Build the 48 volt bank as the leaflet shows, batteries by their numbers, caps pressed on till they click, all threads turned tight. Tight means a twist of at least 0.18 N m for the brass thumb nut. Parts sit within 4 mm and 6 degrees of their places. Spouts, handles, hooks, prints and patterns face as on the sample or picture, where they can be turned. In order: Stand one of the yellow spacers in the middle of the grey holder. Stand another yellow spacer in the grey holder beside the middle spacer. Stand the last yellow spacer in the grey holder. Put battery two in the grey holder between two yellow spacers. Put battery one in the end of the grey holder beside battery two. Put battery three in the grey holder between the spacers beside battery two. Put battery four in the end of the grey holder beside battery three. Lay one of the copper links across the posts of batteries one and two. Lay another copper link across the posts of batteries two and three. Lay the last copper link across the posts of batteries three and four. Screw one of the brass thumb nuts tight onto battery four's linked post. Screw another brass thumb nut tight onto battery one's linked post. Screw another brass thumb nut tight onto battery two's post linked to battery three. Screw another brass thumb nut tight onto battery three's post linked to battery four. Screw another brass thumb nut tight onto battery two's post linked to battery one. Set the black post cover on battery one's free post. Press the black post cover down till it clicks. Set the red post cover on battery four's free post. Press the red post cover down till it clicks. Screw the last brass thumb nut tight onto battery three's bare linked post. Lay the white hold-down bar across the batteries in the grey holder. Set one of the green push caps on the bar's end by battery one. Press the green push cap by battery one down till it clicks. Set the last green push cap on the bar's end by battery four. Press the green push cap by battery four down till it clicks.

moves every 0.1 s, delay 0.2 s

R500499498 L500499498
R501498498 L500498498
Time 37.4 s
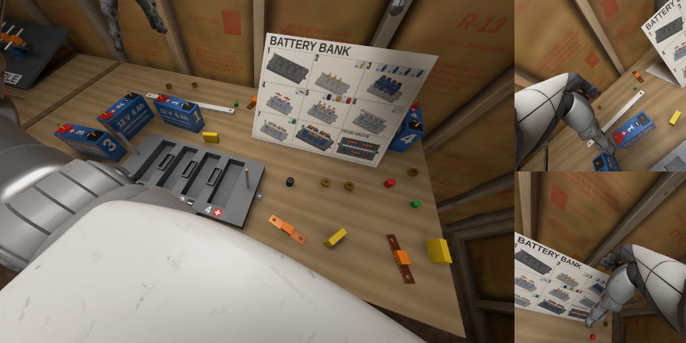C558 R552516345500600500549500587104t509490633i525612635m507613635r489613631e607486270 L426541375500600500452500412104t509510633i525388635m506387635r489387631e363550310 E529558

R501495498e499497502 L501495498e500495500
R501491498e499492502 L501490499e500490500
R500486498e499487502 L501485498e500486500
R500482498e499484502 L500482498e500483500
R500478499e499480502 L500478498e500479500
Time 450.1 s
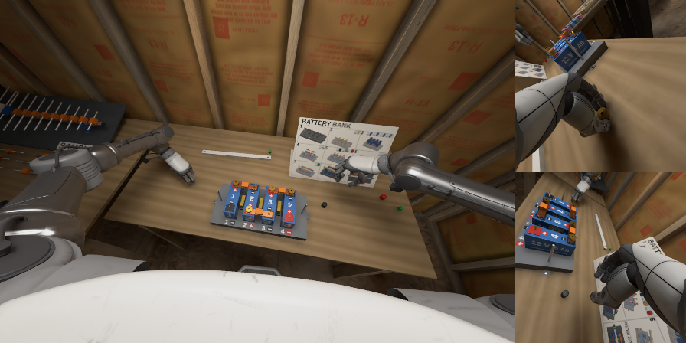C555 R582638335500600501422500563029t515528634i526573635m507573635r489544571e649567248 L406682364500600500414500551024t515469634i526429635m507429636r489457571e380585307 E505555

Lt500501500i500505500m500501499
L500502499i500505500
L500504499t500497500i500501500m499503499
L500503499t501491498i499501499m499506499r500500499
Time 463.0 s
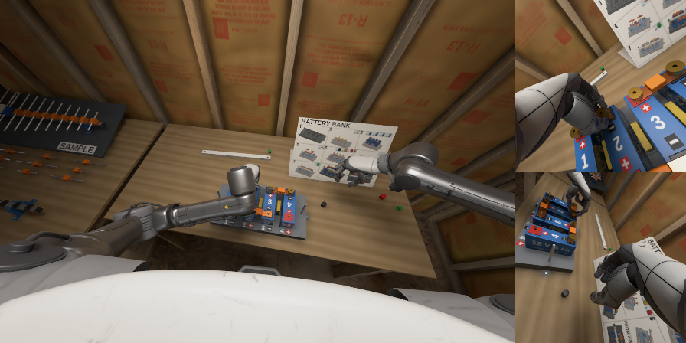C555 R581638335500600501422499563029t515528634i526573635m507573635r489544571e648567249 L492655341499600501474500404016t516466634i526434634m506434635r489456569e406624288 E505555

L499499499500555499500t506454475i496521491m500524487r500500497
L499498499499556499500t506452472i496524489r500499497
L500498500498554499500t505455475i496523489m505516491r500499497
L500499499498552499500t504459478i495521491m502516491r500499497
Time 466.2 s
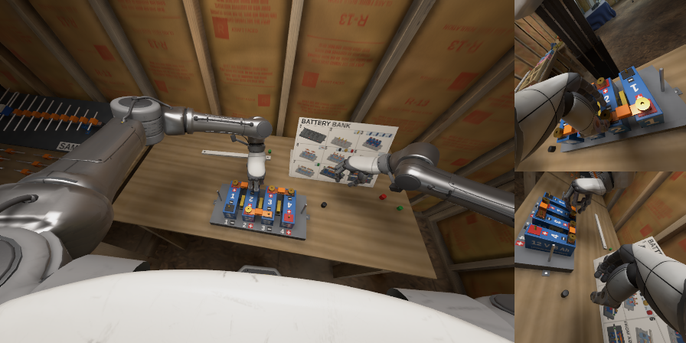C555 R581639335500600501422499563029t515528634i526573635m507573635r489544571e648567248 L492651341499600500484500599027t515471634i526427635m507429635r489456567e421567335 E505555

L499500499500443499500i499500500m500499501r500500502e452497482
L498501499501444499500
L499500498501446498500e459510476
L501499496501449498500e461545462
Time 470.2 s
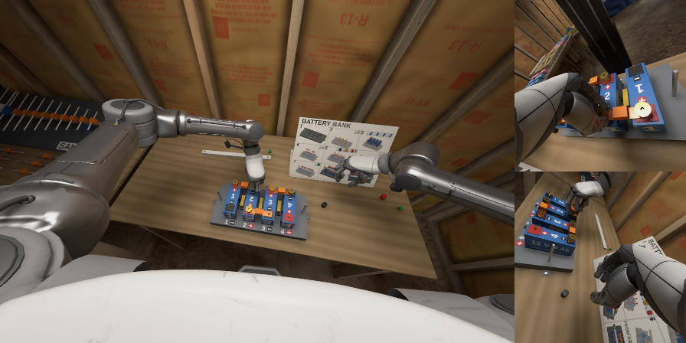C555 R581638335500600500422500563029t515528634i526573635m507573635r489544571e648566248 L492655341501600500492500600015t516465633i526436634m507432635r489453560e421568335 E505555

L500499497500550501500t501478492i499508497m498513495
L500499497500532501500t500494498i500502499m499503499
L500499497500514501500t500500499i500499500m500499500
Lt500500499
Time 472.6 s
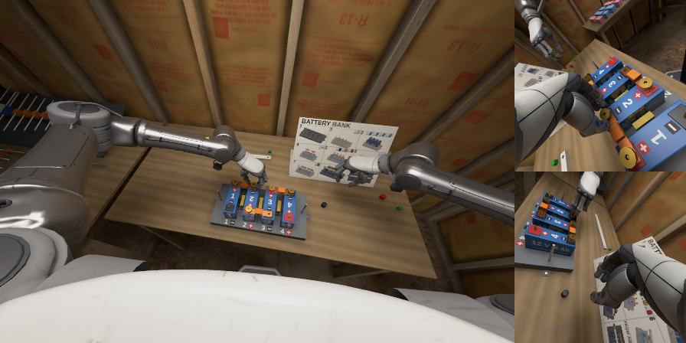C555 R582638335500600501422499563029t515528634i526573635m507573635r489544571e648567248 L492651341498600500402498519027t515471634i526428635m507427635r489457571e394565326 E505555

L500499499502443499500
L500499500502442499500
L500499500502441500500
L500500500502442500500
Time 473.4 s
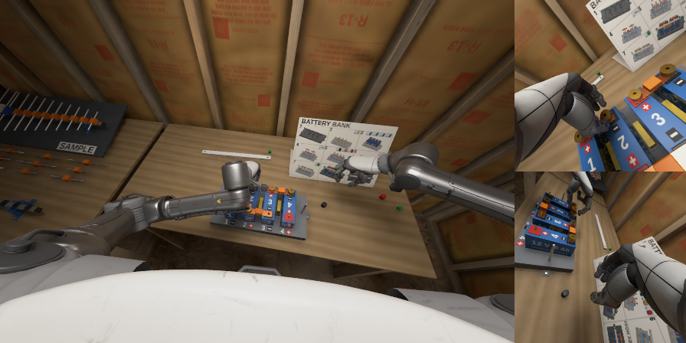C555 R582638335500600501422499563029t515528634i526573635m507573635r489544571e648567249 L493651341501600499483499401027t515471634i526428635m507427635r489457571e401619293 E505555

L499509499501484502500t501496500i500504500m500505500e520508496
L499505499t501495500i500505500m500505500e507502501
Li500505500m500505500e502499502
L499500499500500500500t500495499i499502500m500502499
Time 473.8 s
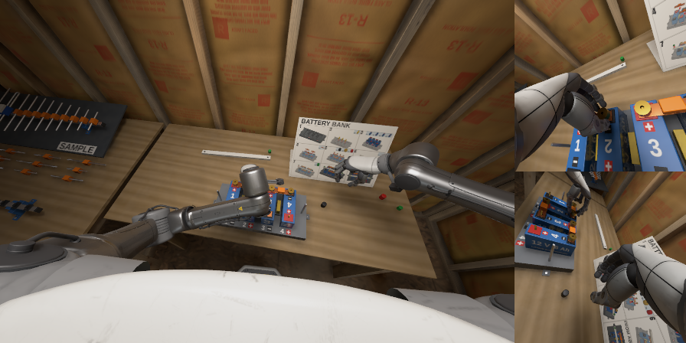C555 R581638335500600501422499563029t515528634i526573635m507573635r489544571e648567249 L492654341500600500522500403021t515468634i526431635m507431636r489457571e417628288 E505555

Lt503473490i498512496m499512494r500500498
L499500499500501500500t506455477i497521491m499521489r500500497
L499499499500518500500t508449469i496526487m499524486r500500497
L499499500500539500500t507451470m499523487r500500497e454477515
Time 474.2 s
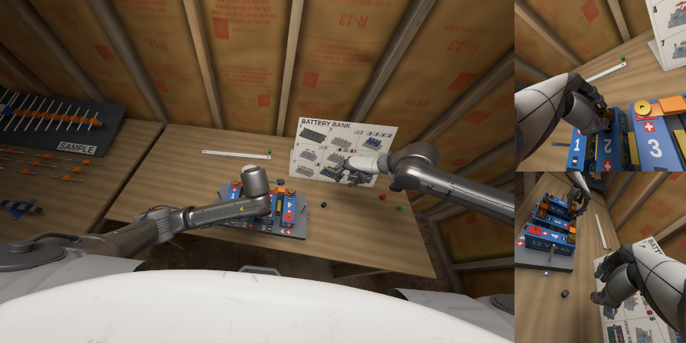C555 R581639335500600501422499563029t515528634i526573635m507573635r489544571e648567249 L492655341500600500522500403016t516466634i526433635m506434634r489457570e418628287 E505555

L499499500500552499500t507451471i494525489m499524488r500500497
L499499500500555499500t506454473i493522490m500522489r500500497e443456524
L500499500500556499500t505458478i494521492m500519491r500499497
L499499500499555499500t504464483i497519493m501516493r500499497
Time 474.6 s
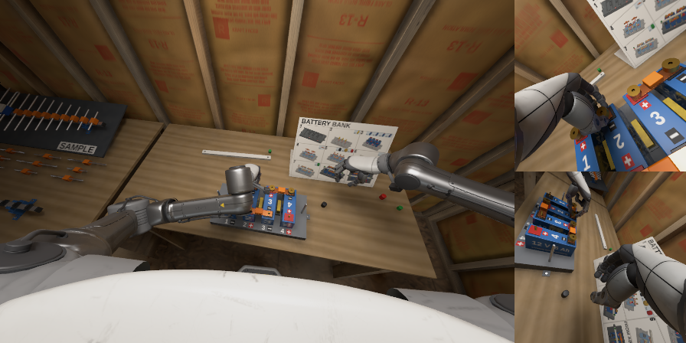C555 R582638335500600501422499563029t515528634i526573635m507573635r489544571e649567249 L493655341499600500459500409014t516464633i525433635m505435634r489456565e398615295 E505555

L500499499499555499500t503470487i497515494m501513494r500499497
L501500498499555499500t501476491i497513496m500510496r500499497
L500500498499553499500t501481494i498510497m500508497
L500500497499549499500t501482494i498508497m501507497r500499499
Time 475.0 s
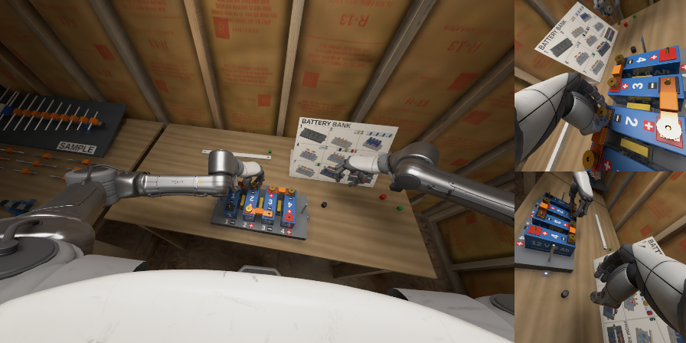C555 R582638335500600501422500563029t515528634i526573635m507573635r489544571e649567249 L493655341499600501410499456014t516465633i526434635m506435635r489455562e387598305 E505555

L499500499499545500500t501481494i498509497m501507497r500498499
L499500499499544500500t501476491i497511496m501509496
L499500499499545500500t502469487i496516494m500514494
L500499498499549500500t503464483i496520492m500517492
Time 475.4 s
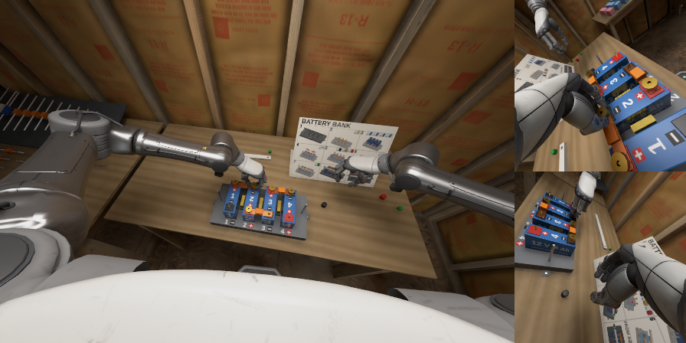C555 R582638335500600501422500563029t515528634i526573635m507573635r489544571e648567249 L492655341499600501403499523015t516465634i527433635m506434635r489453560e391569324 E505555

L499499497499553500500t504462482i496521492m500518492
L499499497499555500500t504462482
L499499497499555501500t503464483i495519492m499517492e553504514
L499499497499555501500t502468486i496516494m498515494
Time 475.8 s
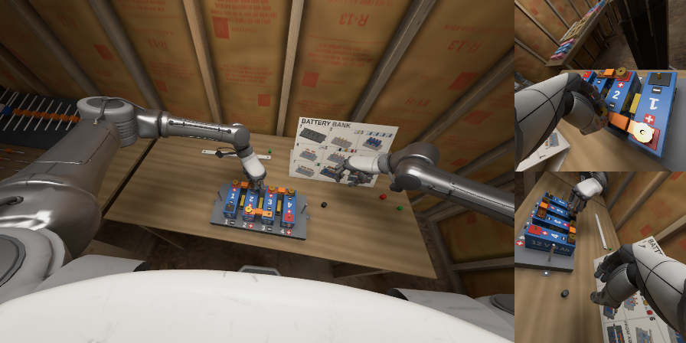C555 R581638335500600500422500563029t515528634i526573635m507573635r489544571e648566248 L492655341501600501450500587014t516465634i527434635m508434635r489453560e411566333 E505555

L499499497500556501500t502472489i496514495m499512495e554499510
L499499497500556501500t501476491i497512496m500510496
L499499498500553501500t501481494i497509497m500507497e542496504
L498499498500537501500t500492498i499504499m500503499
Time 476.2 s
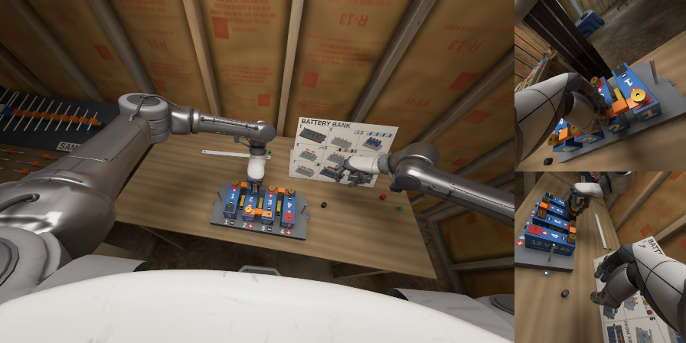C555 R581639335500600500422500563029t515528634i526573635m507573635r489544571e648567248 L492655341501600500526500596015t516465634i526434635m506435635r489453560e430566337 E505555

L498500498501519501500t500500499i501500500m499500500
Lt500500499
Li500499500m500499500
Lt500499500m501498500
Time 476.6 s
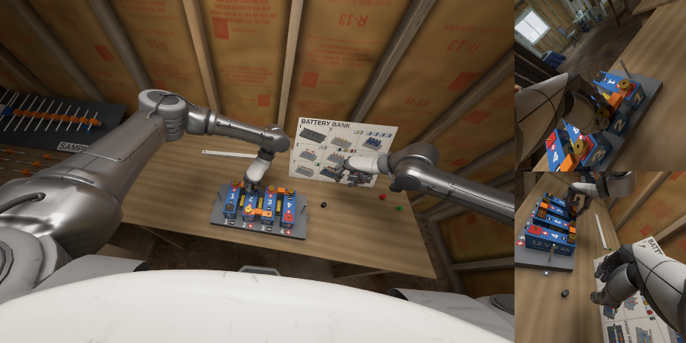C555 R581639335500600501422499563029t515528634i526573635m507573635r489544571e648567248 L492655341500600500558500582017t516467634i527433635m505434635r489453560e436565338 E505555

Lt500501500i500496500m501497500
Lt499504500i500493500m501494500r500501503
Li499491500m501493500r500503506
L498498499500499500500i499492500m501496500r500503507
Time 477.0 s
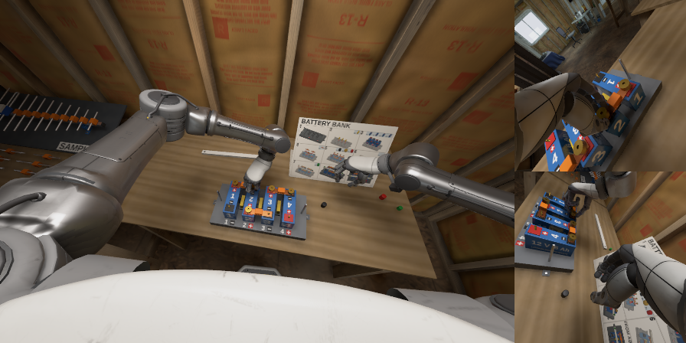C555 R581639335500600501422499563029t515528634i526573635m507573635r489544571e648567248 L492655341500600500558500582022t515469634i527431635m506431635r489453560e437565337 E505555

L499493499500493500500i499496500r500502507
L499487499500484500500t500499500i500502500m500501500r500501505
L499489499500468499500e479497500
L499495499500453499500r500500502e467501497
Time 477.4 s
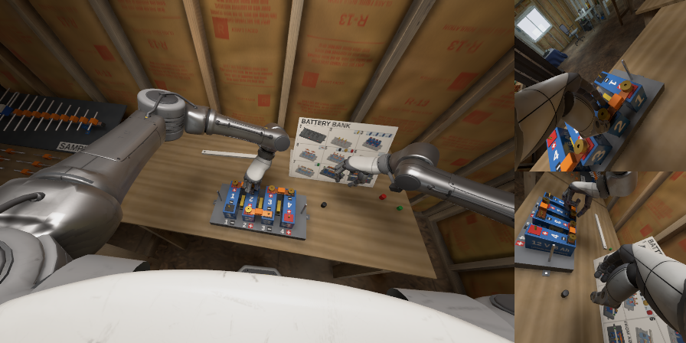C555 R581639335500600501422499563029t515528634i526573635m507573635r489544571e648567248 L492653341499600500549500587030t515472634i526424635m507427635r489456569e435564338 E505555

L498499499500444499500e458504494
L498500499500443499500i500501500
L498499499500443499500e450501488
L498499499500443499500
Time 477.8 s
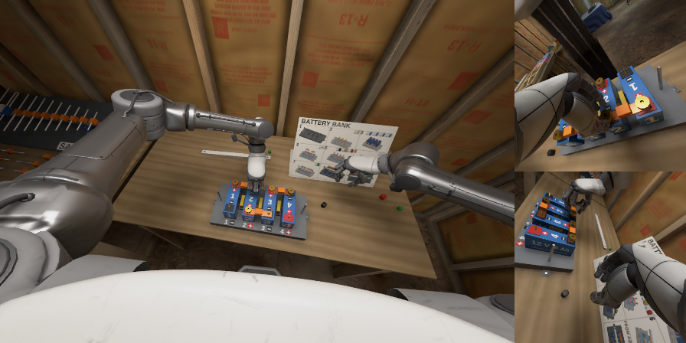C555 R581638335500600501422499563029t515528634i526573635m507573635r489544571e648567248 L492651341499600501478499597028t515471634i526427635m507427635r489456571e418564335 E505555

L499499499500443499500e453493485
L499500499500445499500
L498500499500449498500
L499500497500455498500e464519477
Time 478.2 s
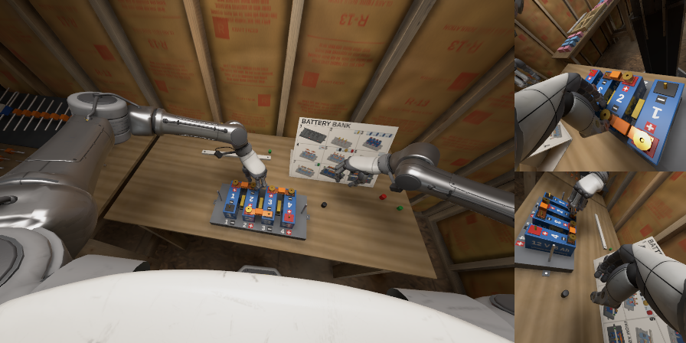C555 R582638335500600501422499563029t515528634i526573635m507573635r489544571e648567248 L492652341498600500414498551028t515471634i526427635m507427635r489456571e400561330 E505555

L501499496501457498500e464554463
L500500497501453499500e470575453
L499500498502447499500
L499500499502444499500
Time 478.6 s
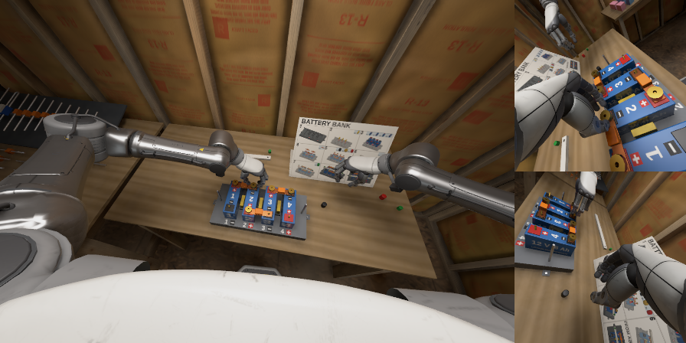C555 R582639335500600501422499563029t515528634i526573635m507573635r489544571e648567248 L493651341499600499401498488028t515471634i526427635m507427635r489456571e386578317 E505555

L500499500502442499500
L500500500502442500500
L500500500502442500500
L500499499502443501500e555549478
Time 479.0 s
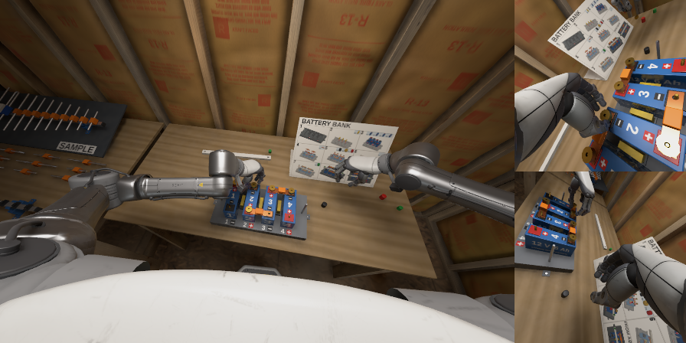C555 R582638335500600501422499563029t515528634i526573635m507573635r489544571e649567249 L493651341500600499440499420028t515471634i526428635m507427635r489456571e391607300 E505555

L499500499501445501500
L499505498501457502500
L500511498501472502500m500501500e535518491
L499509498501486501500t501497500i500504500m500504500
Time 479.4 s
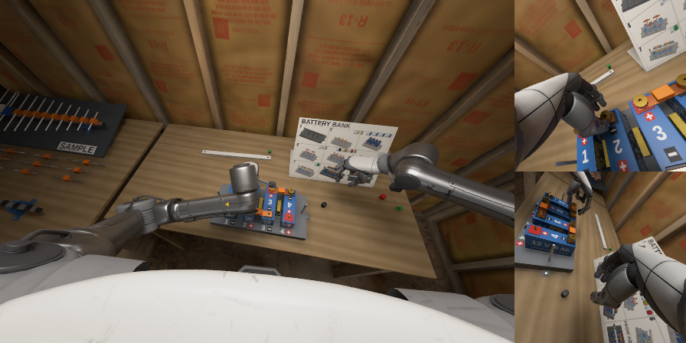C555 R582639335500600501422499563029t515528634i526573635m507573635r489544571e648567249 L492652341501600499505499400028t515471634i526427635m507427635r489456571e407621293 E505555

L498504499m500504500
L498501499t501497500m500505500
L499500499500500501500t500502500i500504500m500504500
Lt500501500i500499500m501500500
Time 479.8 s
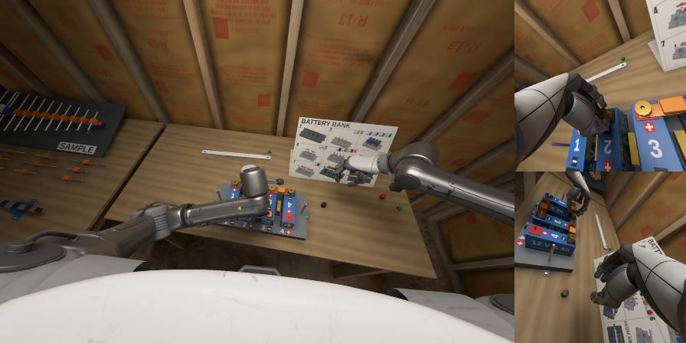C555 R581638335500600501422499563029t515528634i526573635m507573635r489544571e648567249 L492655341501600500523500403022t515469634i526431635m506431635r489456571e416626289 E505555

L500499499500504500500t502481494i498508497m500508496r500500499
L500500499500522500500t504467488i497514495m499514493r500500497
L499499499500542500500t502475492i498510497m499511495e452473515
L498499499500552499500t503472489i499511496m499514494r500500497
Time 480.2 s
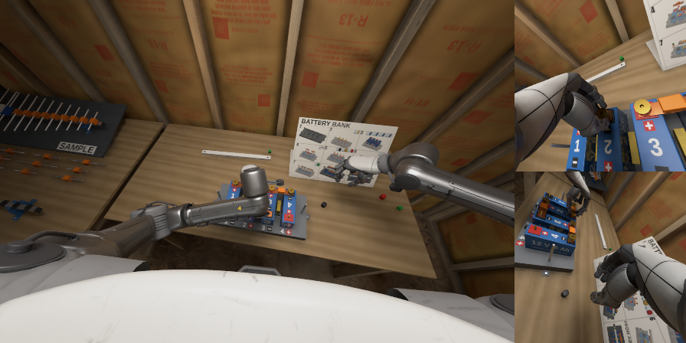C555 R581639335500600501422499563029t515528634i526573635m507573635r489544571e648567249 L492655341499600500510500401017t516467633i525434634m506433634r489456570e412625291 E505555

L498499500500555499500t503467485i498514494m500516492r500500497e445453523
L499499500500556499500t504462482i497517493m500518491r500500497
L499499500499555499500t505458478i497519492m500520489r500500497
L500499499499555499500t506454474i497522491m499523488r500499497
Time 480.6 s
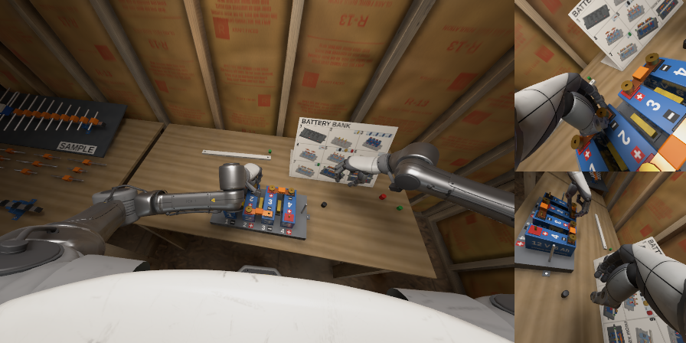C555 R582638335500600501422499563029t515528634i526573635m507573635r489544571e649567249 L493655341499600501446500416015t516466633i525435634m506434634r489456567e396612297 E505555

L500499499499554499500t506452472i496523490m498524487r500499497e492425547
L500499499499550499500t506454473i495521491m498523487r500499497
L499499499499544499500t505457477i496519492m498521489
L498499500499541499500t504461480i498518492m499518490r500499498e533436542
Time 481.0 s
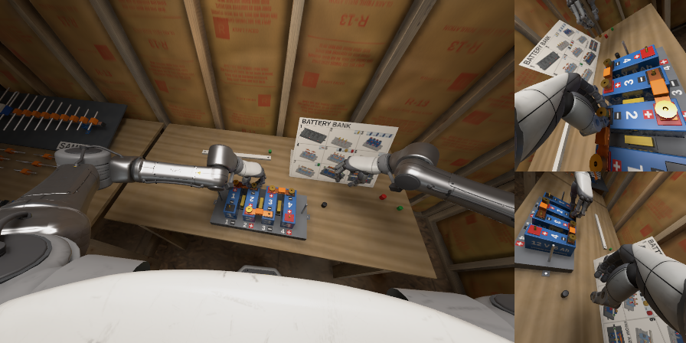C555 R582639335500600500422500563029t515528634i526573635m507573635r489544571e649567249 L493655341499600501403499478015t516465633i524434634m507434634r489455563e386586312 E505555

L499499501499540500500t503465483i496517493m502516492
L500499501500540500500t502467485i496517493m503515493r500498499e531492518
L501499499499544500500t502468485
L500499498499550500500t502467484
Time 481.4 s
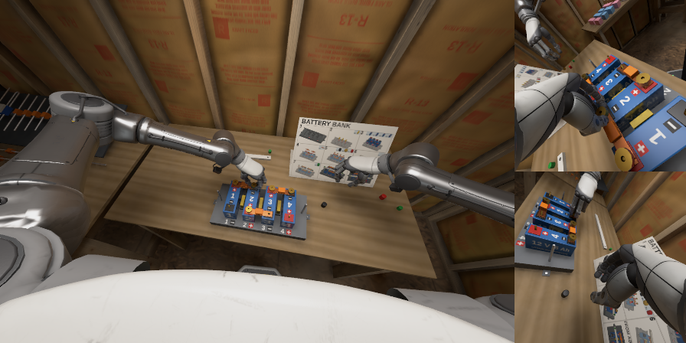C555 R582639335500600501422499563029t515528634i526573635m507573635r489544571e648567249 L492655341500600501407500536013t516463632i526433635m504435634r489454560e396561329 E505555

L500499498499555500500t502468485
L500499498499556501500t501468485m501516492
L500499497500556501500t501467485e555502513
L500498497500555501500t501467484i496519492
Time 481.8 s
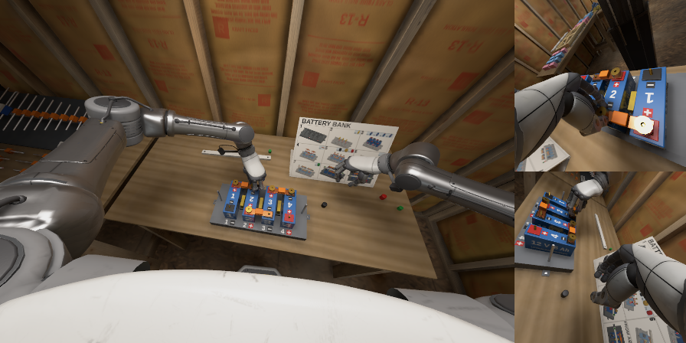C555 R582638335500600500422500563029t515528634i526573635m507573635r489544571e648566248 L492655341501600500453501588013t516464633i527434634m505435634r489453560e410566332 E505555

L499499497500555501500t501466484e549497507
L498499497500555501500t501468486i496517493
L498498497500543501500t500484495i497508498m501508497
L498498497500524501500t500500499i499500500m499500500
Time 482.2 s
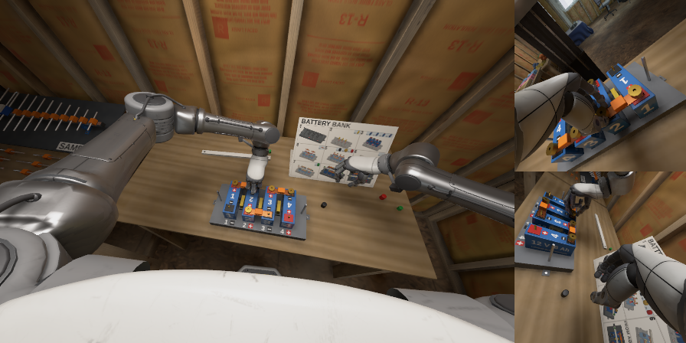C555 R581639335500600500422499563029t515528634i526573635m507573635r489544571e648567248 L492655341501600499539500592014t516464633i527435634m505435634r489453560e433566337 E505555

L498499498501509501500t500500499i500499500m500499500
L498499498i500499500
L499499498500501500500t500499500i500499500m500499500
L499499499t500499500i500497500m500498500
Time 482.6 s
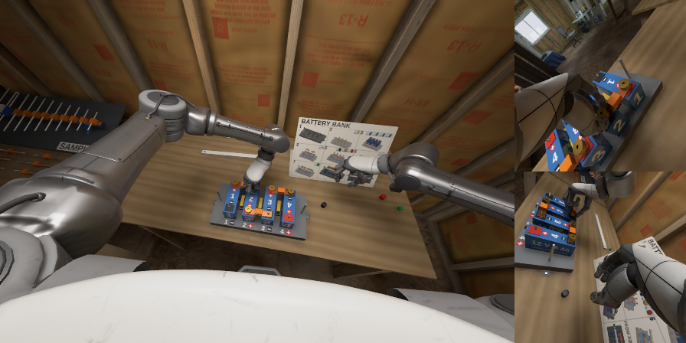C555 R581638335500600501422499563029t515528634i526573635m507573635r489544571e648567248 L492655341500600500557500582018t516468633i527434634m505433634r489453560e437565337 E505555

Lt500501500i501495500m500496500
Lt500502500i501494500m500496500
hold
L498495498500495500500i501495501m500500499e500496501
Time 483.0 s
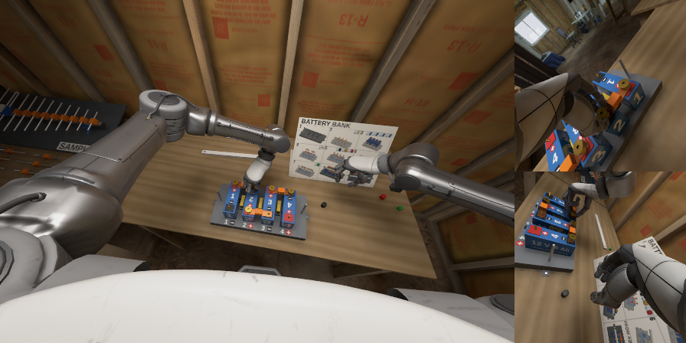C555 R581639335500600501422499563029t515528634i526573635m507573635r489544571e648567248 L492655341500600499558500582021t516468633i527432634m505431634r489453560e437565337 E505555

L498488499500487500500m500501500
L499488500501472500500i500501500
L499494499500456500500i499502500m500500501r500501503e472501498
L498498499500447500500t500501500m501499500r500501505e461502495
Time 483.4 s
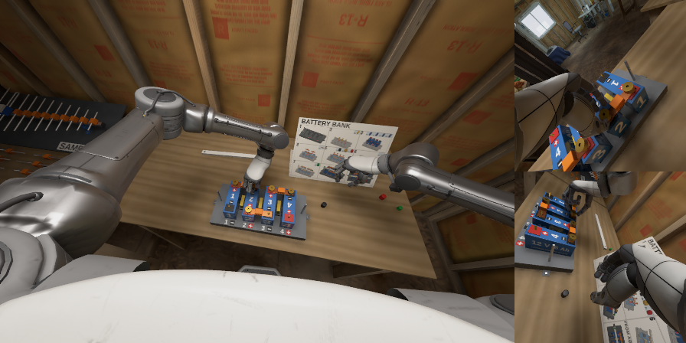C555 R581639335500600501422499563029t515528634i526573635m507573635r489544571e648567248 L492652341500600500547500588026t515470633i528426635m505430634r489453560e435564338 E505555

L498499499500443499500t500501501i498500501m502498501r500501506
L498500499500442499500r500501506e450502489
L499499499500443499500r500501505
L499499499500444499500m500499500r500502504e453494486
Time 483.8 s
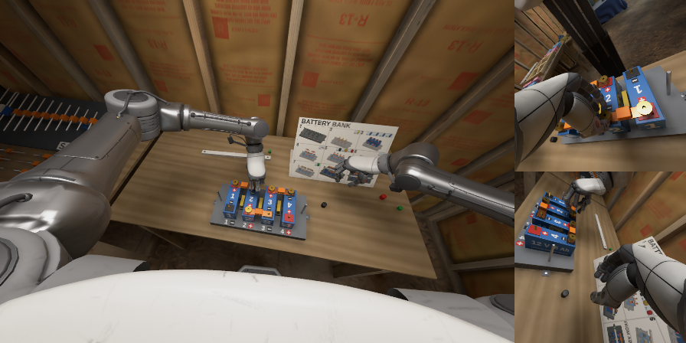C555 R581638335500600501422499563029t515528634i526573635m507573635r489544571e648567248 L492652341499600500463499593027t515471634i526428636m506428635r489454567e415564335 E505555

L498500499500444499500r500502503
L498500500501447499500
L499499498501453498500r500500501e466509481
L501499496501457497500e463545467
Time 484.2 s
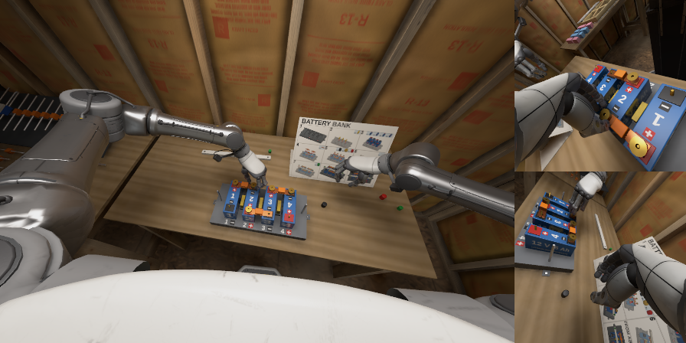C555 R582638335500600501422499563029t515528634i526573635m507573635r489544571e648566248 L492652341498600500408498540028t515471634i525428636m507427635r489457571e398559330 E505555

L500500496501454498500e465572454
L499500498501449499500e477580449
L499499499502445499500
L500499500502443499500
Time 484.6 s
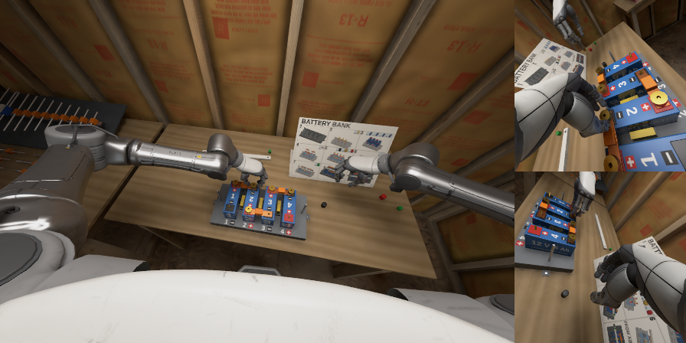C555 R582638335500600501422499563029t515528634i526573635m507573635r489544571e649567248 L493652341499600499403498475028t515471634i525428636m506427635r489456571e386583314 E505555

L500499500502442499500
L500500500502442500500e541560471
L500500499502442501500
L500500499501443501500
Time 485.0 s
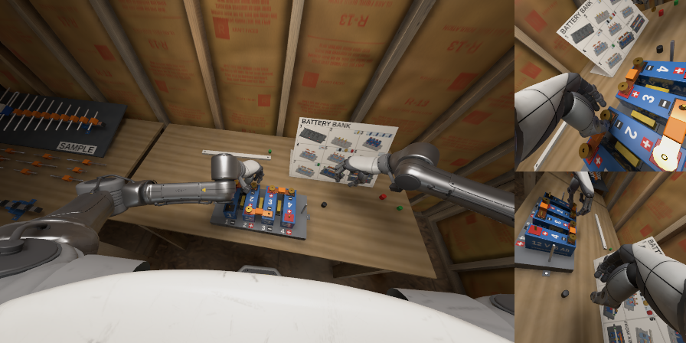C555 R582638335500600501422499563029t515528634i526573635m507573635r489544571e648567249 L493652341501600499444499417028t515471634i525428636m506427635r489456571e390605301 E505555

L499503498501453501500e555533485
L499509498501467502500i500502500m500501500
L499510499501482502500t501496500i500505500m500504500
L499506499i500506500m500505500
